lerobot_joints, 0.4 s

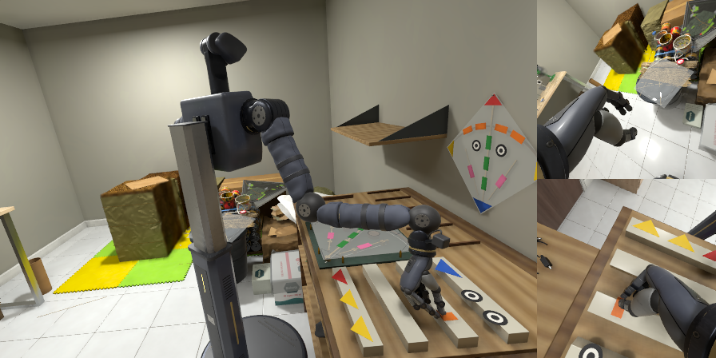R joints -5 25 80 72 -9 -94 156, 39 -740 899, 7 -57 -82, -61 63 -49, 0, tips 15 38 125, 17 52 126, 7 44 74, -10 40 66, -21 39 60. L joints 69 77 -83 122 53 -108 134, 400 440 1109, 0 0 -100, 0 -100 0, 33, tips 15 -23 125, 24 -71 126, 6 -71 125, -10 -40 66, -21 -39 59. Torso joints 887. Base. Camera -591 -859 1427, 67 69 -27, 69 -72 -11
{"right_j1.pos": -5.3, "right_j2.pos": 24.8, "right_j3.pos": 79.6, "right_j4.pos": 71.6, "right_j5.pos": -8.9, "right_j6.pos": -93.8, "right_j7.pos": 155.8, "right_grip.pos": 0, "right_thumb_x.pos": 14.8, "right_thumb_y.pos": 38.3, "right_thumb_z.pos": 124.9, "right_index_x.pos": 16.5, "right_index_y.pos": 52.2, "right_index_z.pos": 125.7, "right_middle_x.pos": 6.5, "right_middle_y.pos": 43.7, "right_middle_z.pos": 74.4, "right_ring_x.pos": -9.7, "right_ring_y.pos": 39.9, "right_ring_z.pos": 65.6, "right_little_x.pos": -21.2, "right_little_y.pos": 39.3, "right_little_z.pos": 59.6, "left_j1.pos": 69.1, "left_j2.pos": 76.8, "left_j3.pos": -83.4, "left_j4.pos": 122.4, "left_j5.pos": 52.6, "left_j6.pos": -107.7, "left_j7.pos": 134.2, "left_grip.pos": 34, "left_thumb_x.pos": 14.5, "left_thumb_y.pos": -23.0, "left_thumb_z.pos": 124.6, "left_index_x.pos": 23.8, "left_index_y.pos": -70.5, "left_index_z.pos": 125.7, "left_middle_x.pos": 6.5, "left_middle_y.pos": -70.6, "left_middle_z.pos": 125.3, "left_ring_x.pos": -9.7, "left_ring_y.pos": -40.1, "left_ring_z.pos": 66.4, "left_little_x.pos": -21.0, "left_little_y.pos": -39.4, "left_little_z.pos": 59.2, "t1.pos": 887.3, "forward.pos": 0.0, "left.pos": 0.0, "turn_left.pos": 0.0}

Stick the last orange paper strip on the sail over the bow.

{"right_j1.pos": -5.2, "right_j2.pos": 25.1, "right_j3.pos": 79.6, "right_j4.pos": 71.7, "right_j5.pos": -8.9, "right_j6.pos": -94.2, "right_j7.pos": 155.7, "right_grip.pos": 0, "right_thumb_x.pos": 15.8, "right_thumb_y.pos": 46.3, "right_thumb_z.pos": 121.9, "right_index_x.pos": 18.5, "right_index_y.pos": 42.3, "right_index_z.pos": 122.7, "right_middle_x.pos": 6.6, "right_middle_y.pos": 43.7, "right_middle_z.pos": 71.4, "right_ring_x.pos": -9.7, "right_ring_y.pos": 39.9, "right_ring_z.pos": 62.7, "right_little_x.pos": -20.7, "right_little_y.pos": 39.3, "right_little_z.pos": 56.5, "left_j1.pos": 69.1, "left_j2.pos": 76.8, "left_j3.pos": -83.3, "left_j4.pos": 122.4, "left_j5.pos": 52.6, "left_j6.pos": -107.8, "left_j7.pos": 134.3, "left_grip.pos": 34, "left_thumb_x.pos": 14.7, "left_thumb_y.pos": -23.1, "left_thumb_z.pos": 124.6, "left_index_x.pos": 23.9, "left_index_y.pos": -70.5, "left_index_z.pos": 125.7, "left_middle_x.pos": 6.5, "left_middle_y.pos": -70.2, "left_middle_z.pos": 125.4, "left_ring_x.pos": -9.8, "left_ring_y.pos": -40.0, "left_ring_z.pos": 66.1, "left_little_x.pos": -20.8, "left_little_y.pos": -39.3, "left_little_z.pos": 59.2, "t1.pos": 887.3, "forward.pos": 0.0, "left.pos": 0.0, "turn_left.pos": 0.0}
